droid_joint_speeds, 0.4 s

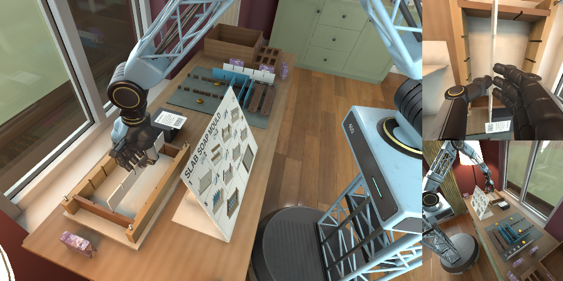R joints -6 44 0 96 -3 34 23, 794 67 150, 11 -3 -99, 96 -26 11, 0, tips 0 -12 175, 30 9 177, 0 9 178, -30 9 177. Torso joints 603. Base. Camera 549 500 726, 4 -70 -72, -99 -12 6

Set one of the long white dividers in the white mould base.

[0.00, 0.03, 0.00, 0.00, 0.00, -0.03, 0.00, 1.00, 0.000, 0.000, 0.000, 0.000, 0.000, 0.000, 0.000, 0.000, 0.000, 0.000, 0.000, 0.000, 0.000, 0.000, 0.000, 0.000]
